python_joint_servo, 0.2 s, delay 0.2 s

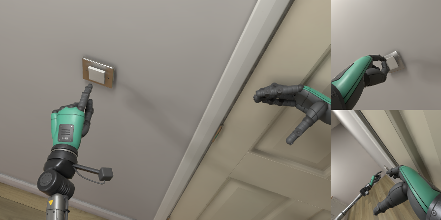R joints 48 28 -27 118 -106 59 -108, 431 51 1316, -24 93 -27, 97 25 3, 96, tips 15 -12 123, 21 106 124, 4 106 125, -13 107 122, -28 104 102. L joints 20 73 -26 86 16 13 68, 606 428 1117, 74 -32 -59, -63 0 -78, 0, tips 33 -78 95, 29 -110 121, 5 -40 64, -10 -38 59, -22 -37 55. Torso joints 363. Camera 85 465 1915, 52 -25 -82, -19 -97 17
right.servo_j([0.837, 0.482, -0.478, 2.064, -1.847, 1.023, -1.891])
right.gripper.move(0.096)
right.move_thumb(0.015, -0.012, 0.123)
right.move_index(0.021, 0.106, 0.124)
right.move_middle(0.004, 0.106, 0.125)
right.move_ring(-0.013, 0.107, 0.122)
right.move_little(-0.028, 0.104, 0.102)
left.servo_j([0.355, 1.267, -0.459, 1.497, 0.287, 0.233, 1.187])
left.gripper.move(0.000)
left.move_thumb(0.033, -0.078, 0.095)
left.move_index(0.029, -0.110, 0.121)
left.move_middle(0.005, -0.040, 0.064)
left.move_ring(-0.010, -0.038, 0.059)
left.move_little(-0.022, -0.037, 0.055)
torso.move(0.363)

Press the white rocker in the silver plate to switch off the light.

left.servo_j([0.572, 1.185, -0.644, 1.393, 0.193, 0.227, 1.250])
left.move_middle(0.005, -0.041, 0.064)
left.move_ring(-0.010, -0.037, 0.059)
